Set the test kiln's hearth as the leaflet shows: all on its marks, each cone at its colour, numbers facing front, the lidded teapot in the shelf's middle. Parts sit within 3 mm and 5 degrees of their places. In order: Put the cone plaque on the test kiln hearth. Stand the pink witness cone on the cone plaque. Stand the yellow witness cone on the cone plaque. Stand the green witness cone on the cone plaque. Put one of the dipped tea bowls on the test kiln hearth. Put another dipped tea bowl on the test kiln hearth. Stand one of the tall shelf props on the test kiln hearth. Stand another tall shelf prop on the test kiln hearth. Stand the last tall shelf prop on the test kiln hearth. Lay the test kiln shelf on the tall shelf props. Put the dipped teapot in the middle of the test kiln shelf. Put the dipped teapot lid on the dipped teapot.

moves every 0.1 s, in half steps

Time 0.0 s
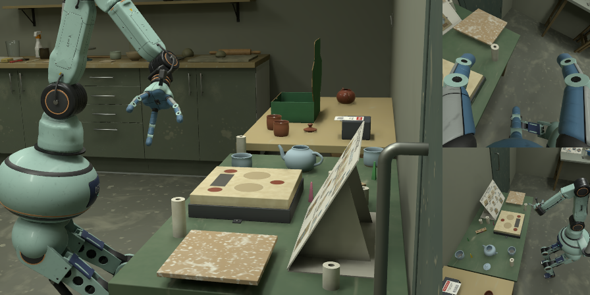C514 R449585681493557418404518520142t500418647i571541647m429541647e395485743

hold
B502502499
B509506495
B518511490
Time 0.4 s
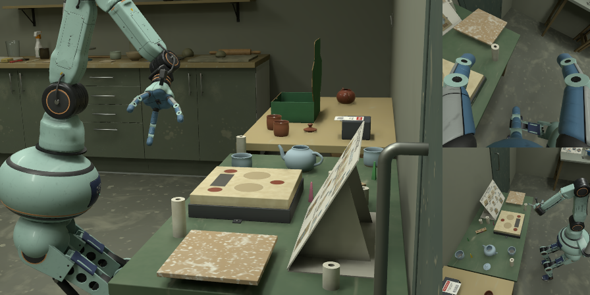C514 R450585682493557418404518521142t500418647i571541647m429541647e396485744

B526517485
B534522481
B541526477
B546529475
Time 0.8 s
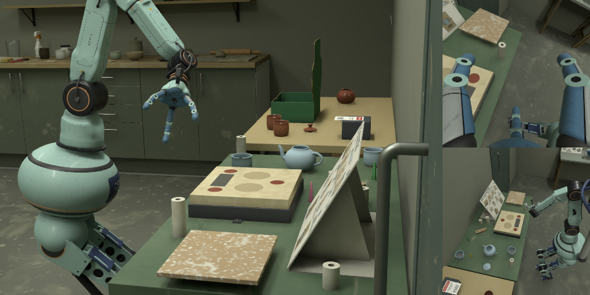C514 R462585689488557419405518527142t500418647i571541647m429541647e410485753

B549531473
B553533471
B555534470
B554534470
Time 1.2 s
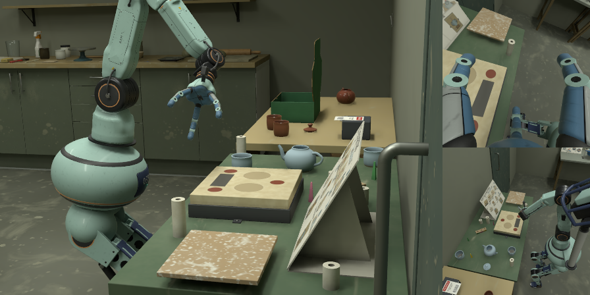C514 R480585697480557420408518536142t500418647i571541647m429541647e433485765

B553533470
B548530473
B544527475
B538524478
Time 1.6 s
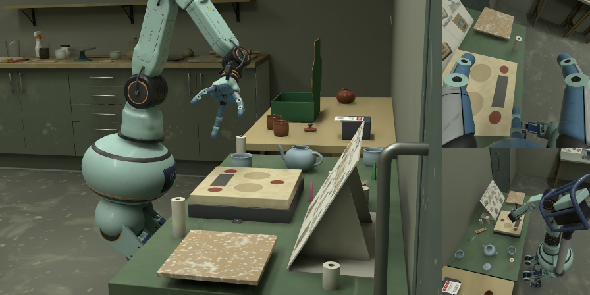C514 R496585702474557422411518543142t500418647i571541647m429541647e456485775

B532521482
B524516487
B515510491
B507504496
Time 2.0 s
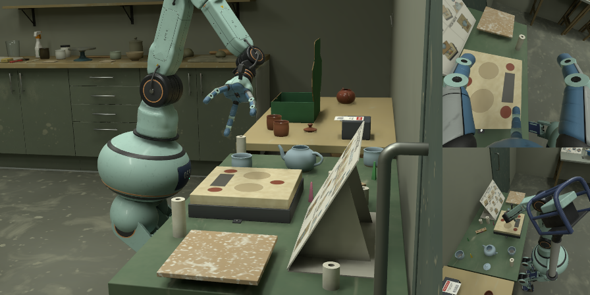C514 R504585705471557423413518546142t500418647i571541647m429541647e468485779

hold
hold
hold
hold
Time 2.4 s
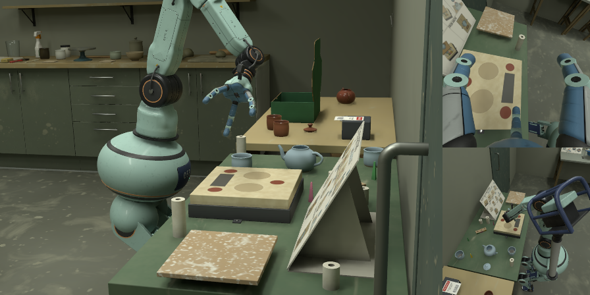C514 R503585704471557423413518546142t500418647i571541647m429541647e469485779

R512490502498504490500t500503500i497498500m503498500
R527480500497510480500t500512500i490494500m510494500
R548474503496516469500i490494500m510494500
R570476505497524458500t500510499i491495499m509495499
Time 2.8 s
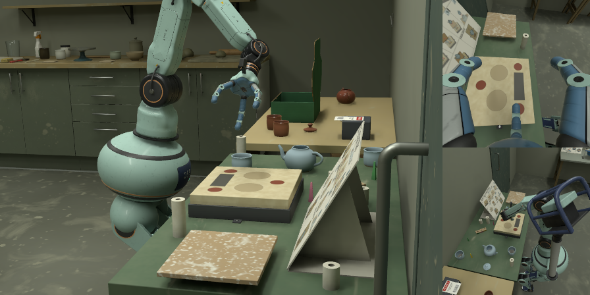C514 R511580705475561425423534554124t500429647i561535647m439535647e468484779

R585486506498530452500t500506499i491495499m509495499
R592496505501536451500t500505500i490495500m510495500
R589506506503538452500t500505500i489494500m511494500
R583512505504540453500t500507500i489494500m511494500
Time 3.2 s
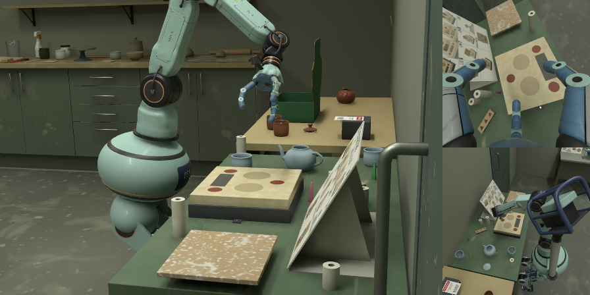C514 R531580707478570432458556571102t500437646i549529647m451528647e476487777

R579516505507542456500t500508500i490494500m510494500
R574518505508544459500t500509500i490494500m510494500
R572520504508546459500t500509500i496497500m504497500
R568522504508546459500t500509500i496497500m504497500
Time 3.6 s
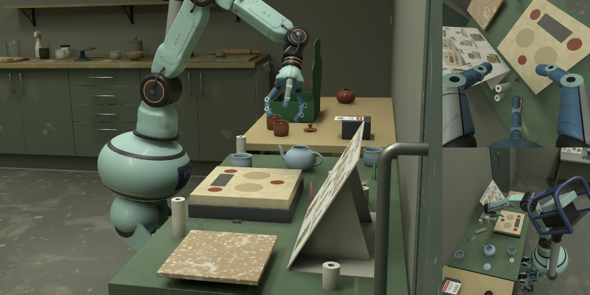C514 R546584708480579442498558581081t500446646i540523647m460523647e487493772

R568524504510548460500t500508500i497498500m503498500
R568526504510550463500t500502500i496498500m504498500
R564528502511548465500t500511499i484491497m516491497
R566532503511550465500t500505500i499500500m501500500
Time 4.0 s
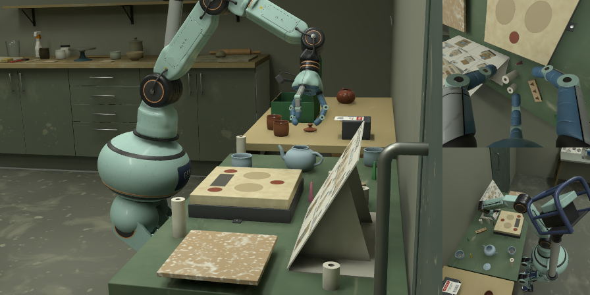C514 R561590710484588456544546577066t500454646i534519646m466519646e497499768

R563534504512552468500t500502500i499500500m501500500
R566538503516552470500t500499500i507504501m493504501
R566544503517552471500
R564548502517552473500t500501500
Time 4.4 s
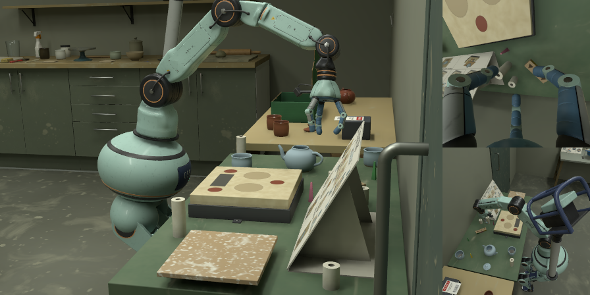C514 R577600711491596474583522551067t500458646i536521646m464521646e506509762

R564556502517554475500
R562566503520554479500
R555576502521552482500
R547578500519546485500
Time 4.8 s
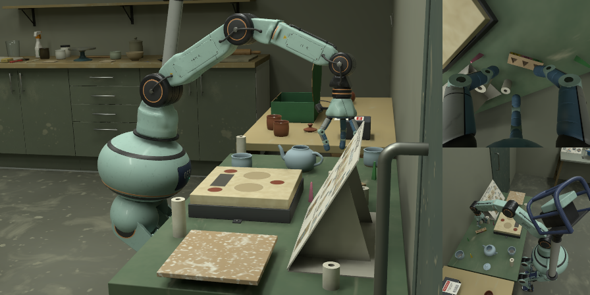C514 R589613712497599488598506520068t500458646i536521646m464521646e516523755

R534574500516538490500
R522564500514528494500
R512546499509518496500
R503528499505510498500
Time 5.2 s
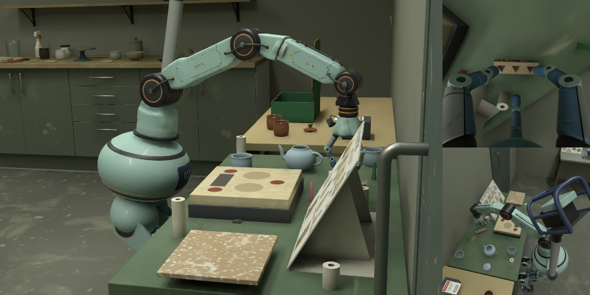C514 R595627713500600499600500496068t500458646i536521646m464521646e521535750

R500514500503506499500
hold
hold
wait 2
R499512502i499500500m501500500
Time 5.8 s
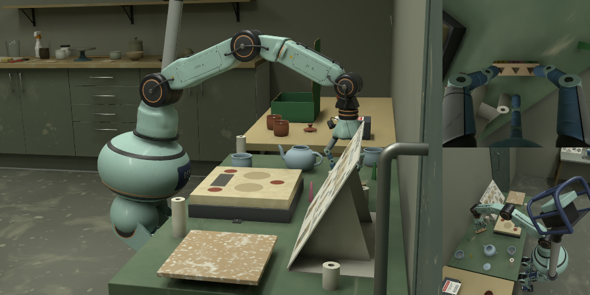C514 R595629713500600500600500495068t500458646i536521646m464521646e521536750

R499524502t500505500i493496499m507496499
R499536502t500500501i499500500m501500500
R499546502t500507499i492495498m508495498
R499548502t500499500i502501500m498501500
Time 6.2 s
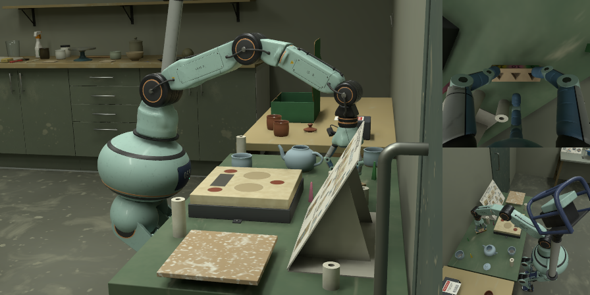C514 R594636713500600500600500495060t500461647i532519646m468519646e523540749

R500544500i502501501m498501501
R500536500
R500526500
R500516500
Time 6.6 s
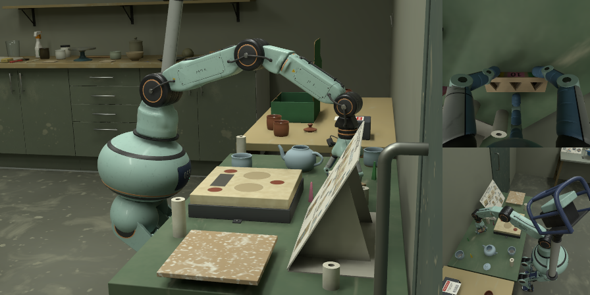C514 R594644713500600500600500495063t500460646i534520647m466520647e524544748

R500510500
R500506500
hold
hold
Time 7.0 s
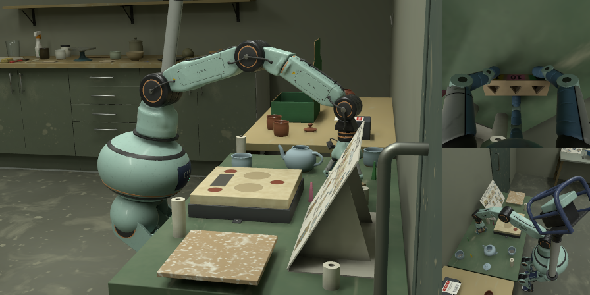C514 R594646713500600500600500495063t500460646i534520647m466520647e524545748

hold
Rt500512500i489494500m511494500
hold
Rt500512500i489494500m511494500
Rt500512500i495497500m502499500
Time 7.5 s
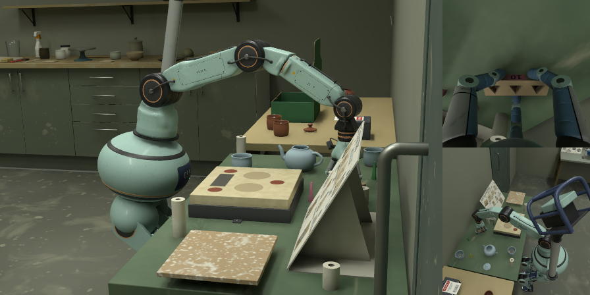C514 R594646713500600500600500495045t500470647i526515647m473516648e524544748

Rt500506500i497499499m503498499
Rt500504498i492496497m510493496
Rt500506495i486493493m519488492
R500500500t500510494i483492492m522486490
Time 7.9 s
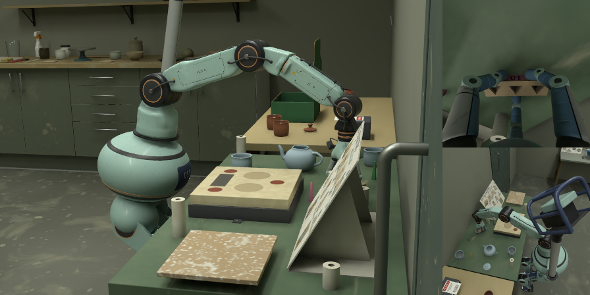C514 R594646713500600500600500495041t500474647i523512646m472517647e524545748

R500496500t500511495i486496494m521488491
R500490500t500509497i488500497m520488492
R500480500i489502497
R500470500m519487492
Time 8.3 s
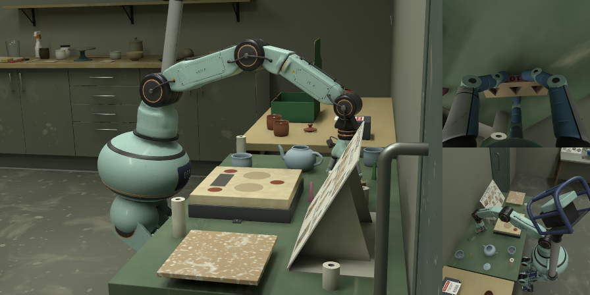C514 R594644713500600500600500495035t500477645i520507644m473517647e524543748

R500460500i488503496
R500454500
R500456500
R500466500i488503497m520486491
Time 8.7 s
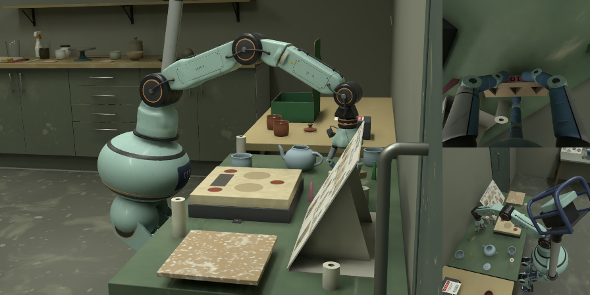C514 R594636713500600500600500495035t500477645i519508644m472516648e522538749

R500478500
hold
Rt500506498i489504497
hold
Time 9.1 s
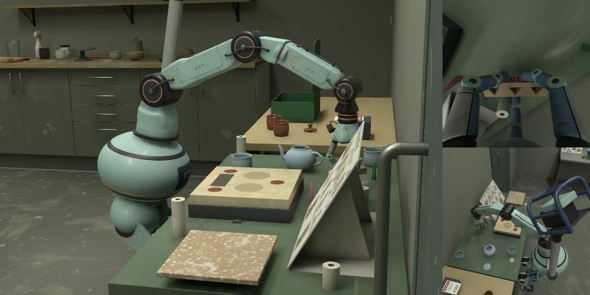C514 R594632713500600500600500495035t500477645i519509645m471516648e522537750

Rt500507497i489495495m521489491
R494490499500498500500
R484476496498496499500
R463458492498490499500i489499496m520487492
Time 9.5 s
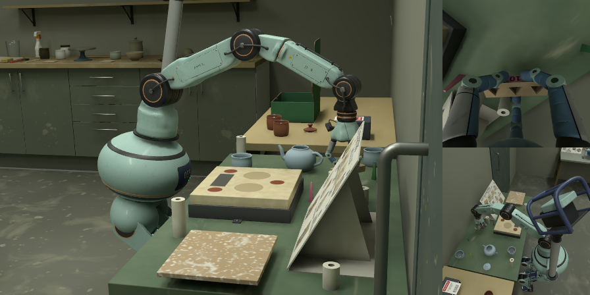C514 R593630713500600500600500496034t500477645i519505644m473517647e520534750

R438448488500486500500
R415446485500480500500t500507497i489502496m519486492
R397454482498476499500
R386464481498472499500
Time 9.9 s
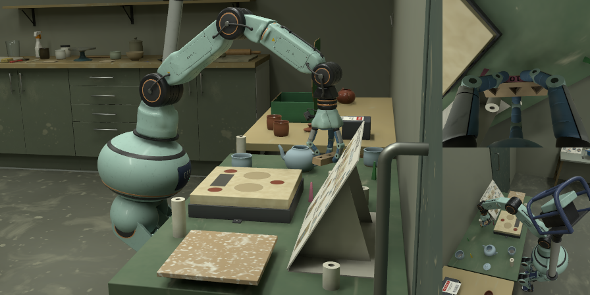C514 R579620710501600499600499508034t500477645i518506644m472516647e508516751

R380472480500470500500
R378480479499468502500
R378486479497466501500i489502496m519486491
R378490479498466499500
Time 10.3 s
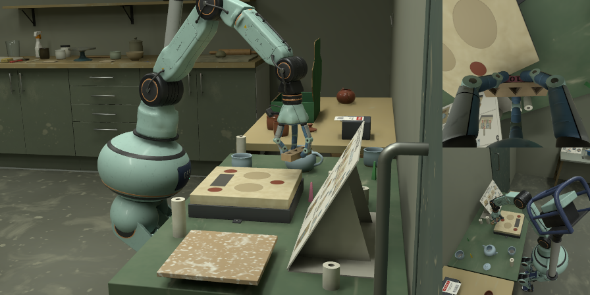C514 R549614705503600498594498534034t500477645i518506644m472516647e493502754

R376494478500466500500
R378500479500468500500i489503497
R380506480500468500500
R381512481500470500500
